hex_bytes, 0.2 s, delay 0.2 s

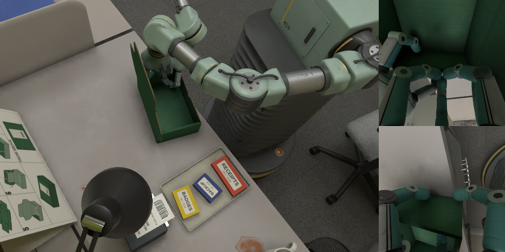R 34 893 632, -25 96 -9, 95 23 -19, 43, tips 0 -31 133, 26 15 131, -24 14 132. L -15 831 605, -6 99 16, -61 9 -78, 3, tips 0 10 132, 8 -4 131, -8 -5 132. Base. Camera 1660, 12 89 44, 99 -13 0

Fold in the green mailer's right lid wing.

8008007EE800800800B0C8008008008008008008008008008BE86F7D07DC83C663E5C800800800800800800800800800800800800
